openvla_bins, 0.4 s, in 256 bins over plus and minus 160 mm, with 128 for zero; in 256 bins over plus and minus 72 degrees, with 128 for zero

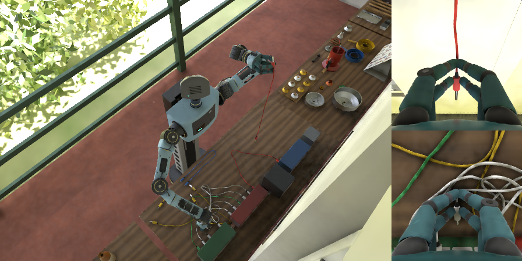R 48 584 1730, -1 48 88, 70 -63 35, 0, tips 19 -1 131, 19 8 132, -19 11 130, -19 -10 130. L 373 -307 1356, 70 49 -53, 70 -62 36, 0, tips 19 5 130, 19 -5 131, -19 -12 131, -19 12 131. Base. Camera 2594, -5 -53 -85

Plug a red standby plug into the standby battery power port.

128 128 128 128 128 128 0 128 128 128 128 128 128 128 128 128 128 128 128 128 128 128 128 128 128 0 128 128 128 128 128 128 128 128 128 128 128 128 128 128 128
